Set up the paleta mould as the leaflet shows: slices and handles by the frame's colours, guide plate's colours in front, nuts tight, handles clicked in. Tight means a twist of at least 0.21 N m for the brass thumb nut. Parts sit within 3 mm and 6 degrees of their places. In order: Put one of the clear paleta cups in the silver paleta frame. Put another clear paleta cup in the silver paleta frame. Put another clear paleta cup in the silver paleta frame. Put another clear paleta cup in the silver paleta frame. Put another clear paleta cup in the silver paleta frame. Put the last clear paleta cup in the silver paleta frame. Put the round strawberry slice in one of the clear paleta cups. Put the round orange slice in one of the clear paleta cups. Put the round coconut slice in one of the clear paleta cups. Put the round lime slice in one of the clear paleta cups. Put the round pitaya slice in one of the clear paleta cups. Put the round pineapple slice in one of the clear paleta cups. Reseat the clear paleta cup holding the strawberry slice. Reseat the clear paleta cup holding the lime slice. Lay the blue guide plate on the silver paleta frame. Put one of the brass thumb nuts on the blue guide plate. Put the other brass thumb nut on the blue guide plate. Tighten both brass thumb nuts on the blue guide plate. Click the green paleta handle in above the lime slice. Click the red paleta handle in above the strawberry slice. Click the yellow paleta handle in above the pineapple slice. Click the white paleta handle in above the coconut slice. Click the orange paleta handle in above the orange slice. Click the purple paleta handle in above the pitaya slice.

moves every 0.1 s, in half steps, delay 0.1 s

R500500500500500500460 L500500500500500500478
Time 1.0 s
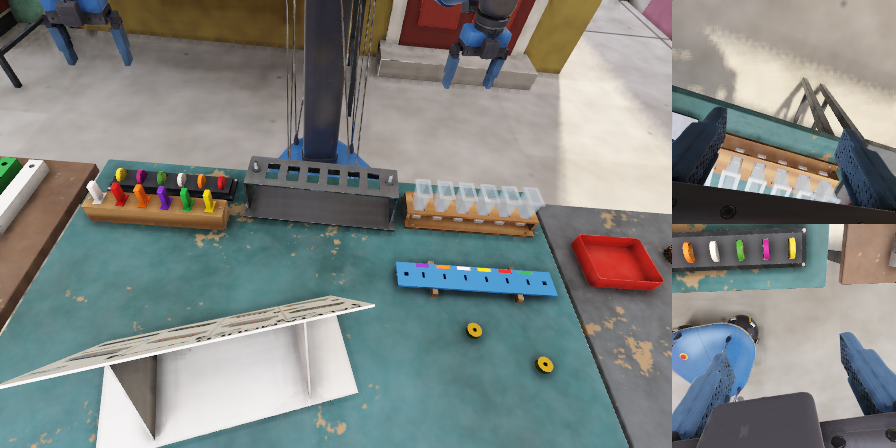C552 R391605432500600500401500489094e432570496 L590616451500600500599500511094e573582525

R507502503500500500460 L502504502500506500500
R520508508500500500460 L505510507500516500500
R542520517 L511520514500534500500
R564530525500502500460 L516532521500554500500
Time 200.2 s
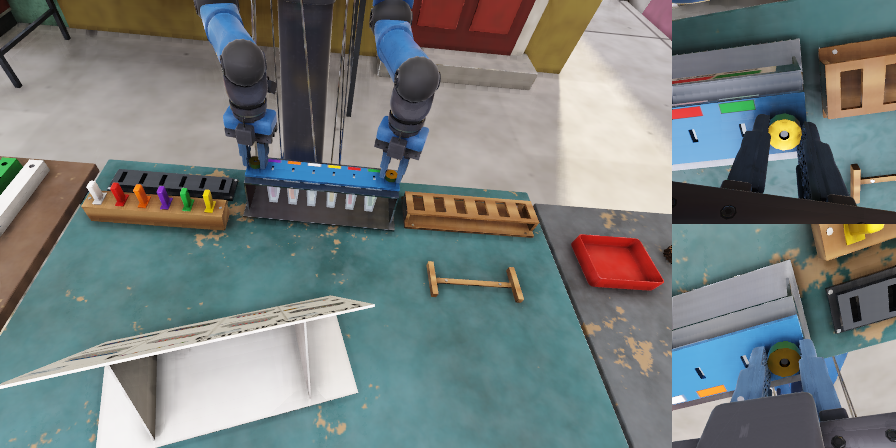C552 R468643403500600500407500536028e442591478 L544643398500600500584500446026e542592478

R502498502500602500500 L503498504502590500500
R502498502500602500500 L503498504502574500500
R502498502500604500500 L503498504502550500500
R502498502500604500500 L503498504500522500500
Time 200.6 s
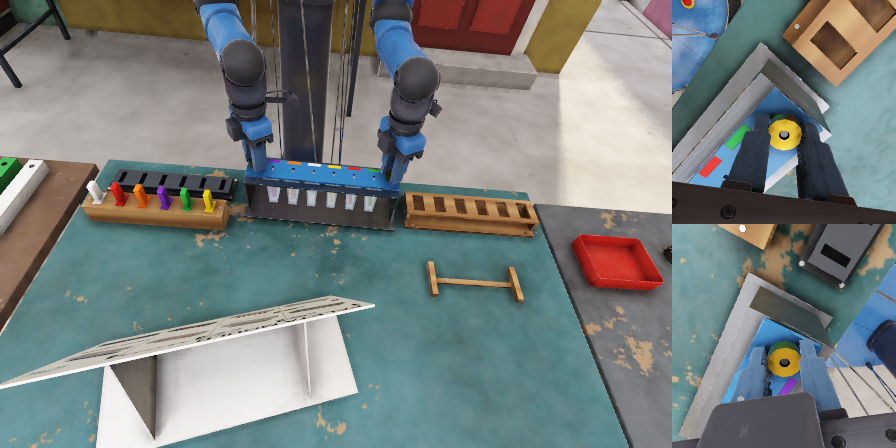C552 R468643403500600500451500587028e442591478 L544643398500600500542500409026e542592478

R500498500500594500500
R500498500500578500500
R500498502500552500500
R500498502500522500500
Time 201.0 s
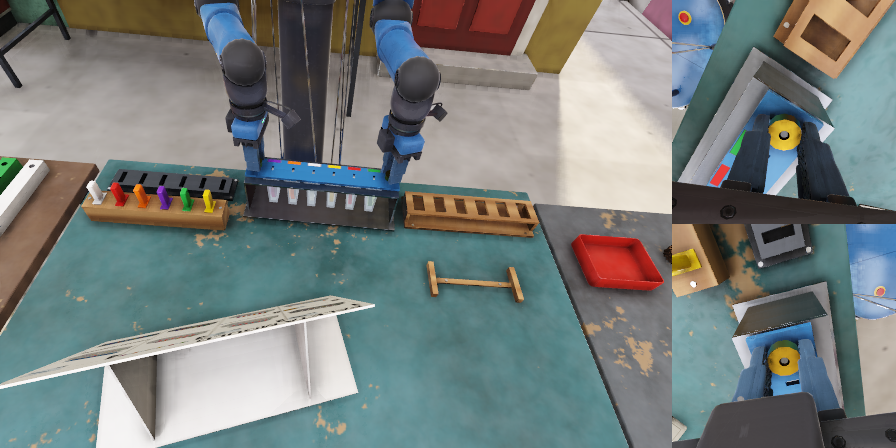C552 R469643403500600500523500597026e442591479 L544643398500600500533500405026e542592478

R500498502500506500500
hold
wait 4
R499496504
hold
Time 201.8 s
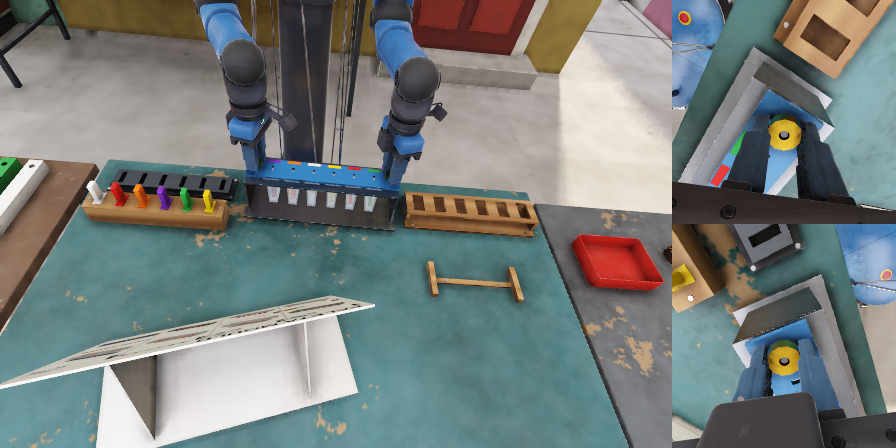C552 R469643403501600500528500596026e442591479 L544643398500600500532500405026e542592478

hold
R501496504500516502500 L503498504502510500500
R501496504500526502500 L503498504502522500500
R501496504502520500500 L503498504500528498500
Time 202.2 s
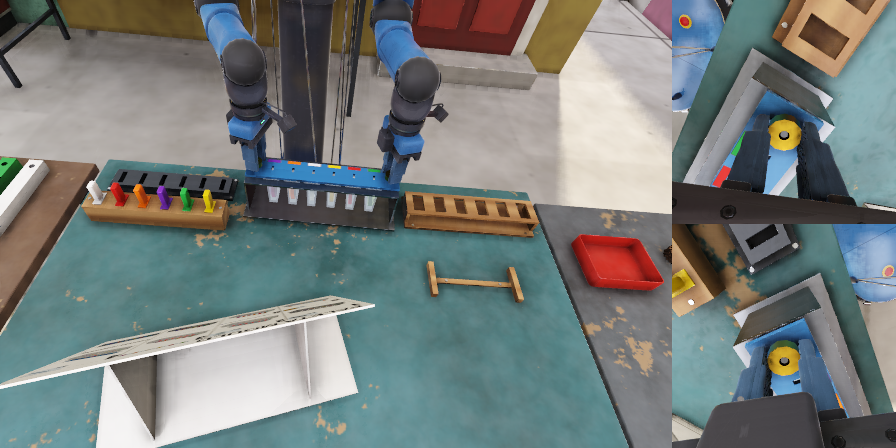C552 R469643403500600500534500594027e442591479 L544643398500600500527500404026e542592478

L503498504500526498500
R501498504500504500500 L502498502500518500500
hold
hold
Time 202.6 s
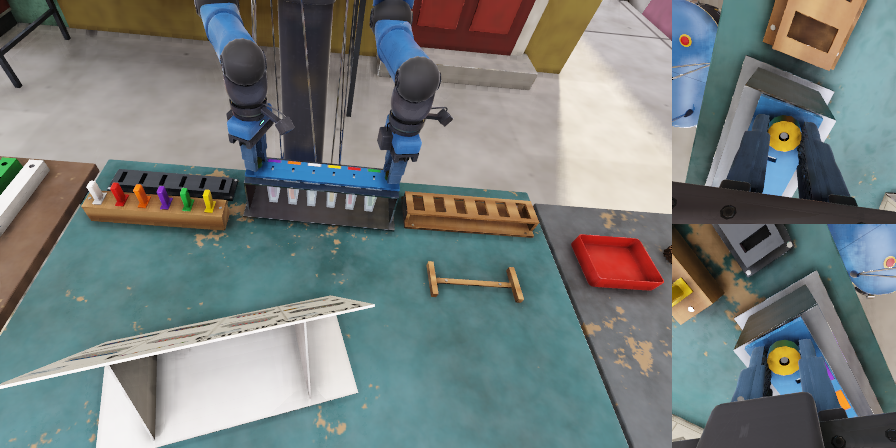C552 R469643403500600500540500592027e442591479 L544643398500600500513500401027e542592478

R501498504500502500511 L500498502500502500511
hold
hold
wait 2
R500498500
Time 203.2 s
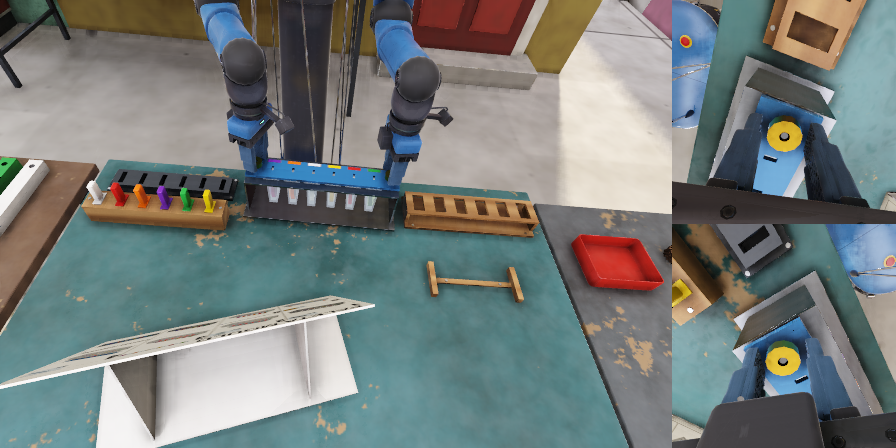C552 R469643404500600500540500592038e442591479 L544643399500600500513500401038e542592478

hold
hold
hold
hold
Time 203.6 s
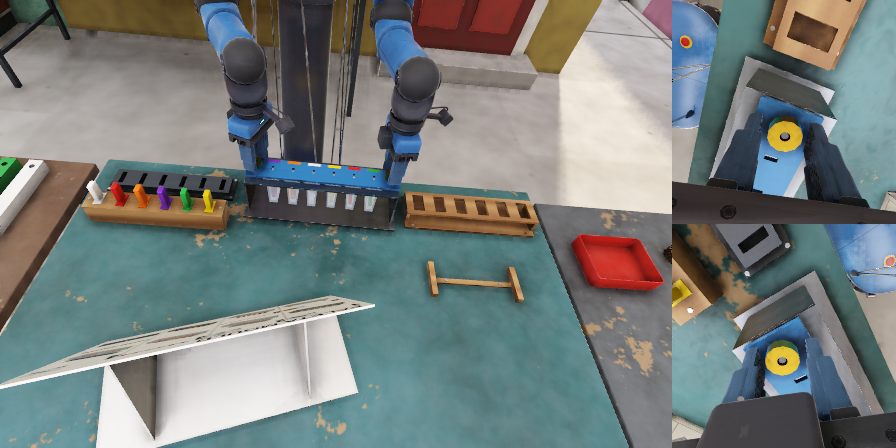C552 R469643404500600500540500591038e442591479 L544643399500600500512500401038e542592478

hold
hold
hold
R500500498
hold
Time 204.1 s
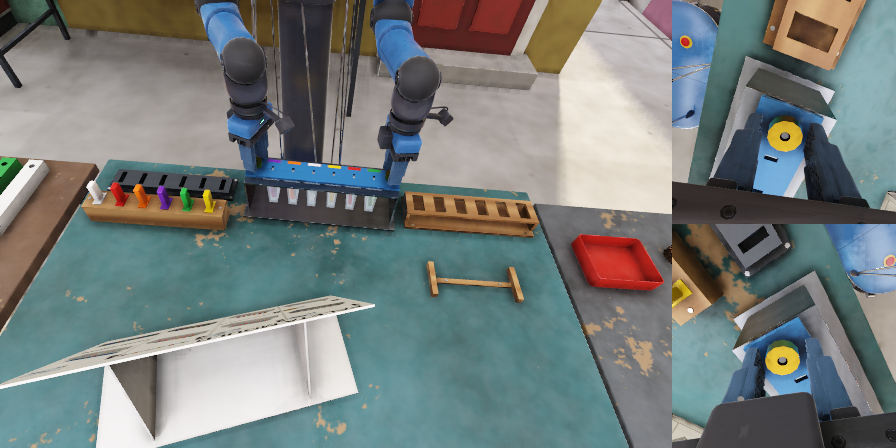C552 R469643404500600500540500591038e442591479 L544642399500600500512500401038e542592478

hold
hold
R500488502 L500486502
R498476500500498500489 L502474502
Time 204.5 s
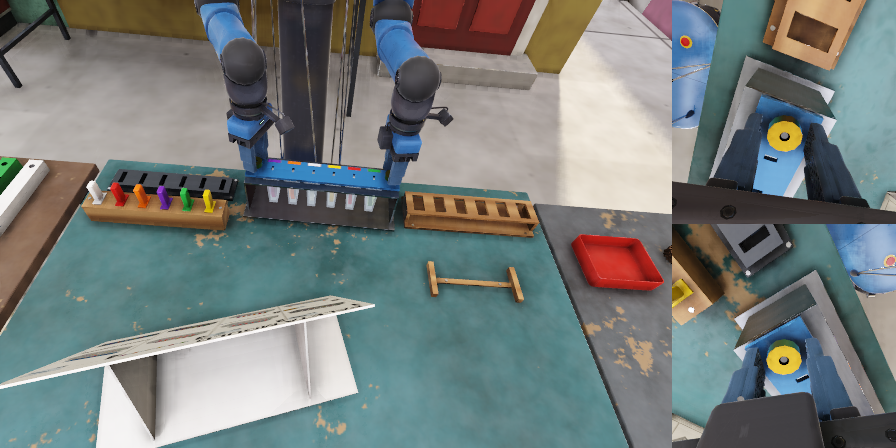C552 R469643403500600500540500591038e442591479 L544642399500600500512500401038e542592478

R493472497500492500500 L507468507
R489476494500484500500 L517468515
R478486490500466500500 L534474530
R466498484500450500500 L553480545
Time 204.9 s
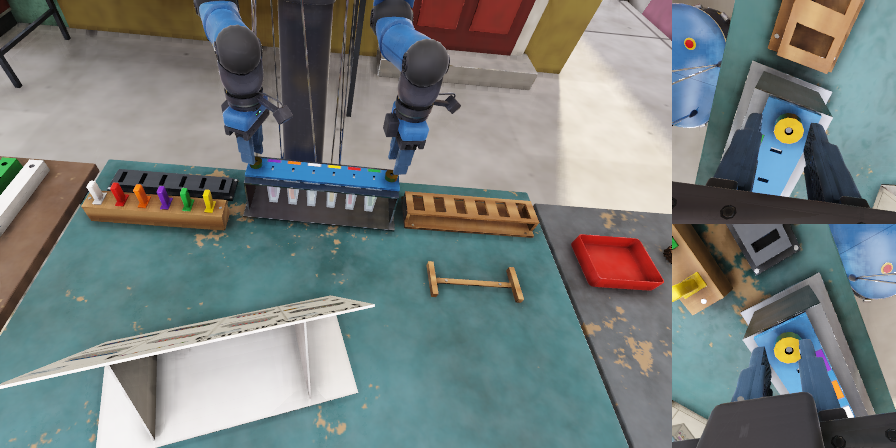C552 R467637402500600500531500595027e442591478 L547635401500600500512500401038e543592479

R460504481500440500500 L565480555
R455506478500434500500 L568480559
R455508476500432500500 L568482559
R455510478500430500500 L562482551
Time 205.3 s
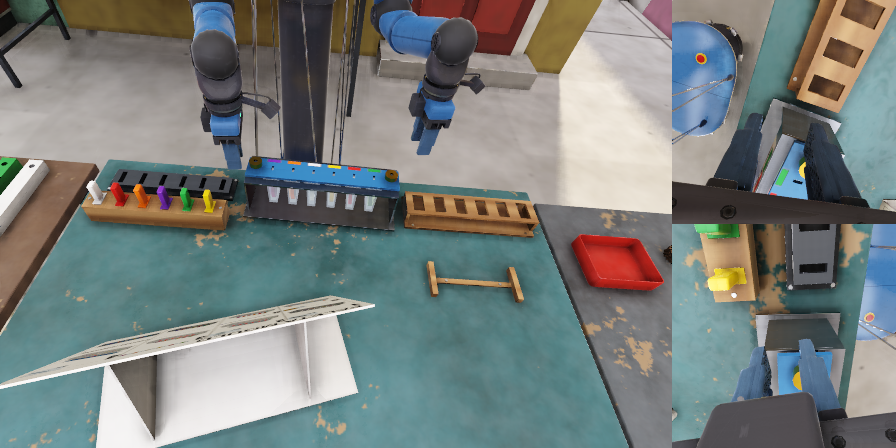C552 R457638398501600500484500599027e440591475 L562631413500600500512500401038e544594487

R455512478498430500500 L544486539
R455514478498430500500 L527492523
R455514476498430502500 L514496510
R455514476500432502500
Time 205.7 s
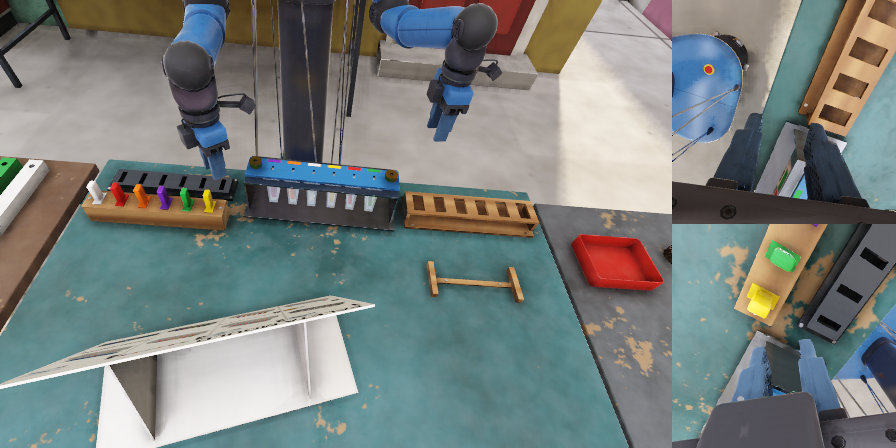C552 R446642392500600500431500572027e437589471 L570628421500600500512500401038e543594492

R455514478500430500500 L500500500
R455514478498430500500
R458514479498434500500
R462512483500442500500
